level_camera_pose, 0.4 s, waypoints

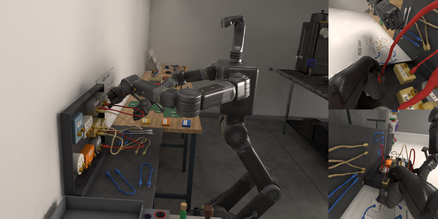R -155 545 1570, -82 56 -14, 17 0 -99, 10, tips 18 29 106, 18 65 108, 6 43 74, -10 41 66, -21 39 59. L -258 431 1399, -71 70 3, -4 0 -100, 0, tips 19 -38 102, 20 -53 104, 6 -45 63, -10 -43 56, -22 -42 51. Base. Camera 1513, 1 29 96, 100 -4 0
R461636643418556486517500401010t500500500i500500500m500500500r500500500l500500500 L436608600429570503496500400000t500500500i500500500m500500500r500500500l500500500 B500500500

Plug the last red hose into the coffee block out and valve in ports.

R460637642418556486517499401010l500500499 Lt501483492i504517491m500500501 B501500500
